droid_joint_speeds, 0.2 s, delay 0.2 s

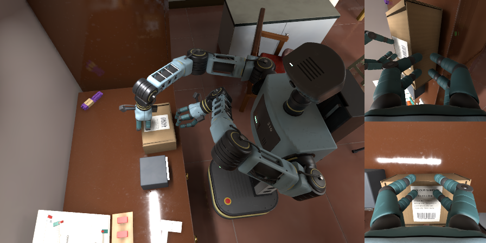R joints 90 23 -72 72 -104 98 -46, 591 -114 106, 20 1 -98, 5 -100 0, 34, tips 19 -25 131, 19 25 131, -19 24 131, -19 -24 131. L joints 117 -14 -107 101 66 -86 122, 429 -122 76, 77 4 -63, -63 -4 -77, 13, tips 19 16 129, 19 -13 129, -19 -15 129, -19 14 129. Torso joints 614. Base. Camera 475 381 944, -6 -50 -86, -99 11 0

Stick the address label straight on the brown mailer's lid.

[0.00, -0.01, 0.03, -0.01, 0.18, 0.23, 0.02, 0.70, 0.000, 0.000, 0.000, 0.000, 0.000, 0.000, 0.000, 0.000, 0.000, 0.000, 0.000, 0.000, -0.01, -0.01, 0.00, 0.00, -0.01, -0.01, 0.01, 0.79, 0.000, 0.025, 0.010, 0.000, -0.042, 0.015, 0.000, -0.037, 0.015, 0.000, 0.041, 0.015, 0.000, 0.000, 0.000, 0.00]
